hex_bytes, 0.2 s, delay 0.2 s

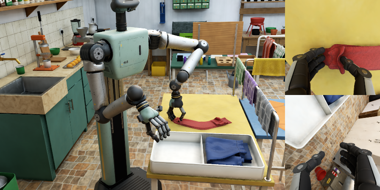R 57 647 1086, 47 75 -47, 53 -66 -52, 40, tips 0 -30 145, 23 28 147, 0 28 147, -23 28 147. L 203 848 1664, 5 100 -4, 84 -6 -54, 39, tips 0 29 145, 23 -28 146, 0 -27 147, -23 -28 146. Base. Camera 869, -1 37 93, 100 4 0

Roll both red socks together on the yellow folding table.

800800800800800800AF480080080080080080080080080080080080080082780B7FF81B802CF08007DC7FF80081F800800827800800829800800800800
